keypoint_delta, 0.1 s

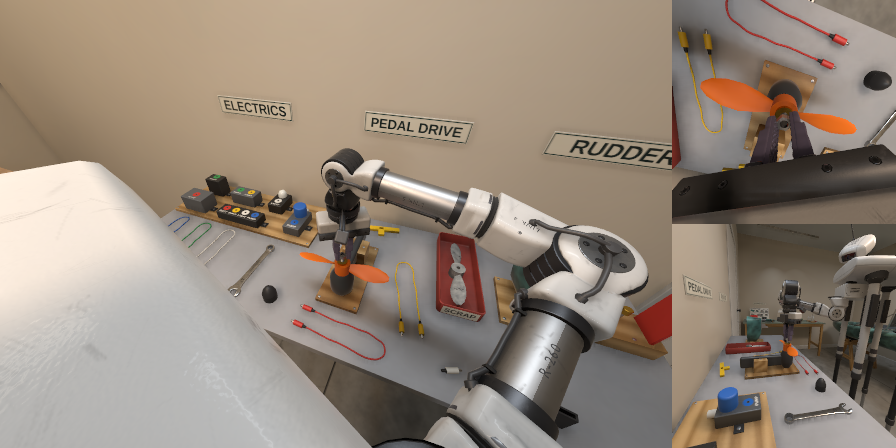R 16 438 408, 1 100 0, -98 1 -18, 16. Base. Camera 601, 0 64 77, 100 0 0

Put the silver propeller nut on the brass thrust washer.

R500506500495500499505500501 B500500500
